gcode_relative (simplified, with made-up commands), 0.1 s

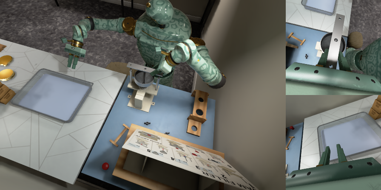R 617 -411 192, 76 2 -65, 3 -100 -1, 22. L 515 82 297, 5 -55 -83, -99 -10 1, 31. Base. Camera 1012 208 875, -49 -17 -85, -41 91 5

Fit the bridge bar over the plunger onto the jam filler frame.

T2 G91 G1 X0.0 Y0.0 Z0.0 A0.0 B0.0 C0.0 S21.3
